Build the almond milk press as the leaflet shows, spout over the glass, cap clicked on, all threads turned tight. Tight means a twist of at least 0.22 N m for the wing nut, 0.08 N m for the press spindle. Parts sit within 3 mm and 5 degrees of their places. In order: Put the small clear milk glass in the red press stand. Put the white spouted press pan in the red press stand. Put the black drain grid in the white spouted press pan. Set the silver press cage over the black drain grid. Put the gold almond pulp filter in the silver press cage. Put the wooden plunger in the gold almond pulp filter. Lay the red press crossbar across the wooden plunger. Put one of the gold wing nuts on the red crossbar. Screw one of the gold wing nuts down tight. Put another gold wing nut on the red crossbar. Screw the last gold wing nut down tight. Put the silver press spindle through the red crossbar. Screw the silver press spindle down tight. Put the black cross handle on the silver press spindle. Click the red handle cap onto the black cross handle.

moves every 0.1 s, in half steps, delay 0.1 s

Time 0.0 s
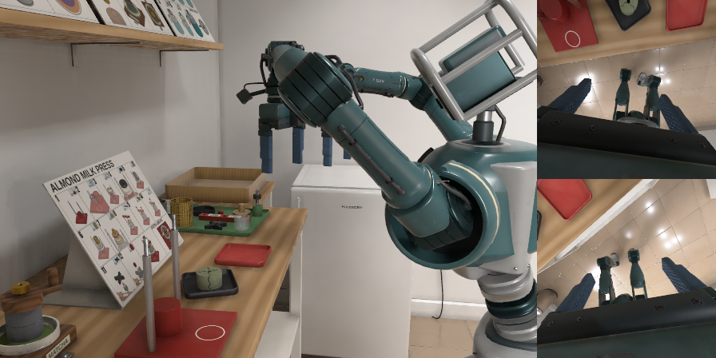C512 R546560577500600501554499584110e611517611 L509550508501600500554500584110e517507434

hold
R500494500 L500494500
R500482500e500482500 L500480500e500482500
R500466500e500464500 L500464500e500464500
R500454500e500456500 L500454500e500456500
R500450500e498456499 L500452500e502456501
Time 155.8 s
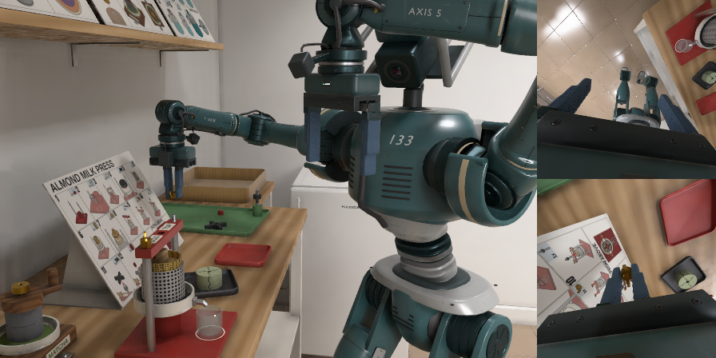C512 R440582573500600501594500467016e494544624 L526534432500600501447500585110e596492408

R521480394500492500500
R519478392500492500500
R521480394498492499500
R521478394498492499500
R521478394498492499500
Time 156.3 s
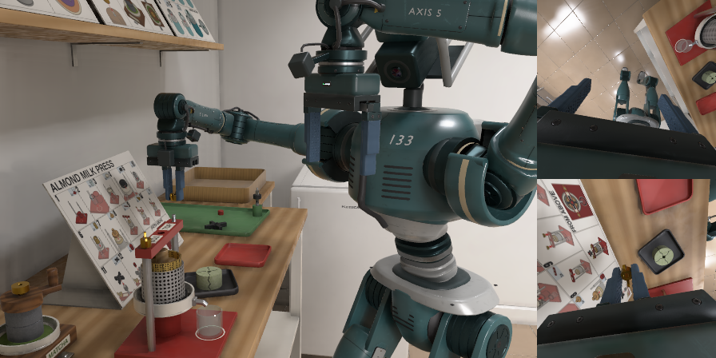C512 R446576543500600501596500474016e479540609 L526535432500600501447500585110e596492408

R521478394500492500500e456480422
R519478395499492502500e461476416
R521480394499492502500e467478413
R521480394498492499500e472480407
R519480395498494499500e479480405
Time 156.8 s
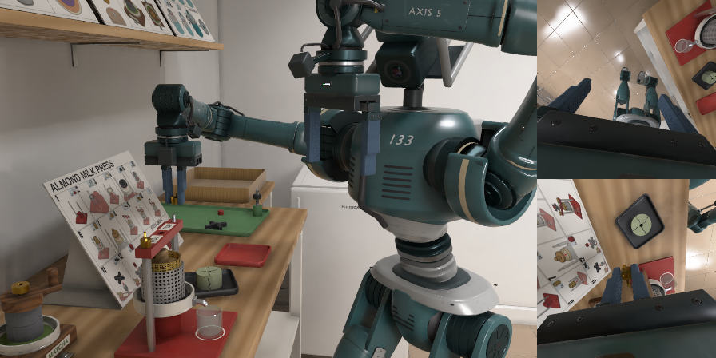C512 R451570514500600501598500481016e467535586 L526535432500600501447500585110e596492408

R519480402500494500500e488474410
R515486428499494502500e497470436
R511490454e502476462
R504494477
hold
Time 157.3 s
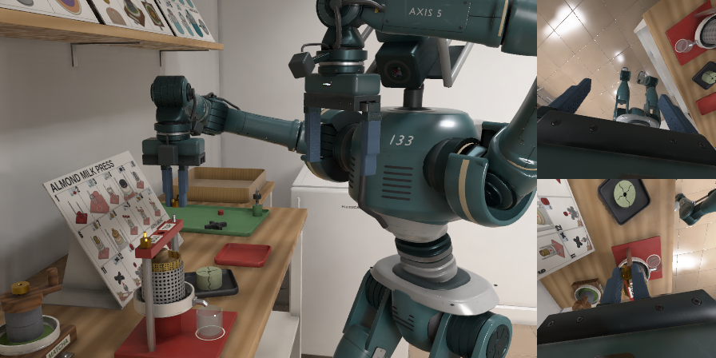C512 R455566493500600500599500485016e465528566 L526535432500600501447500585110e596492408

hold
hold
hold
R499504492
R499506480
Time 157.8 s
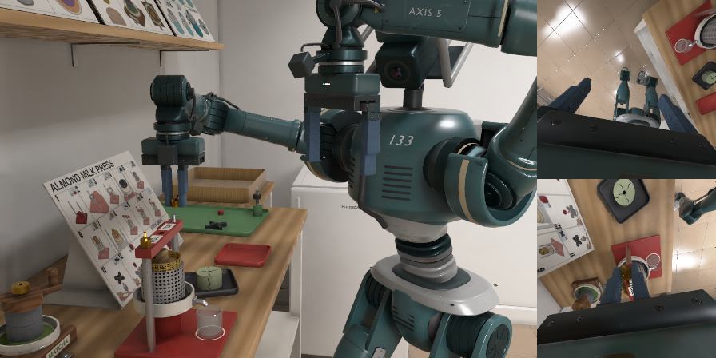C512 R455566493500600500599500485016e465528565 L526534432500600501447500585110e596492408

R498508475
R500508476
R501508487
R500510497
R500514500
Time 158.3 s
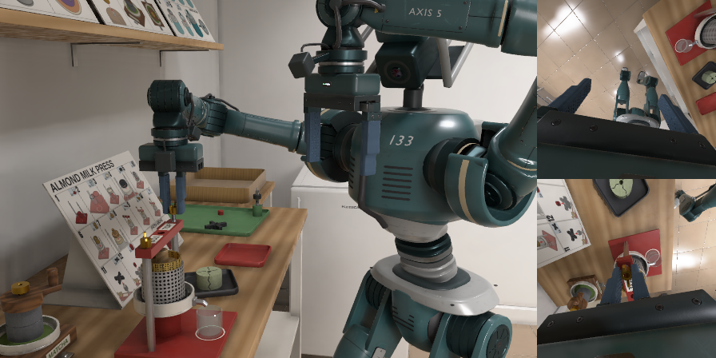C512 R455568488500600500599500485016e465528560 L526535432500600501447500585110e596492408

R500514500
R500514500
R502512501
hold
hold
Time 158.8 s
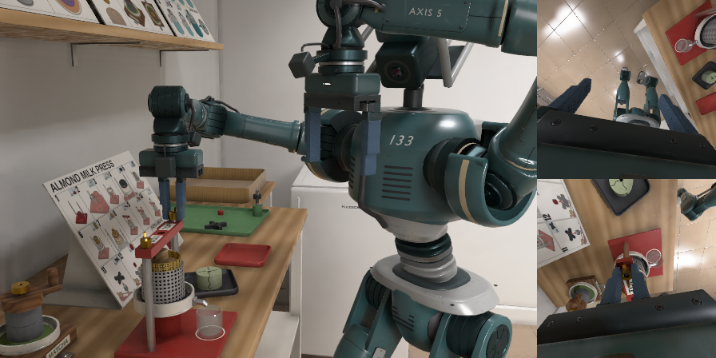C512 R455570487499600500599501485016e464530560 L526534432500600501447500585110e596492408

R500508503503544497500
R500510503503584497521
R500510503501562498500
hold
R500498500500504500500
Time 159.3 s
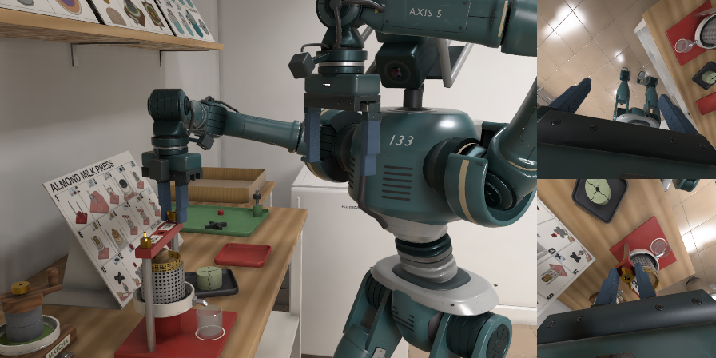C512 R455572488500600500585500447032e464530561 L526535432500600501447500585110e596492408

hold
hold
R503500500
R516498509500498500500
R530494518500496500500
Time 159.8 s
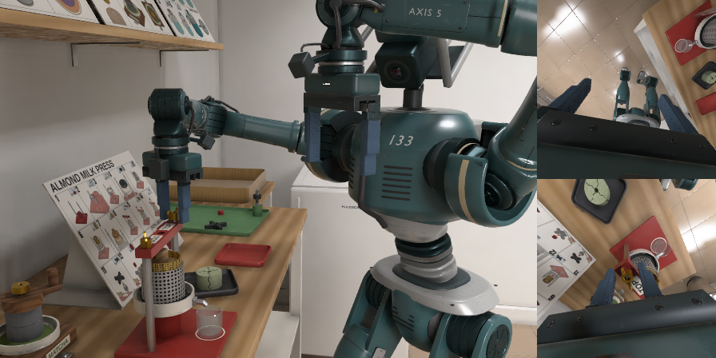C512 R455572488500600500585500447037e464530561 L526534432500600501447500585110e596492408

R535494512
R537498497500496500500
R533502481
R525502471501496498500
R509500465
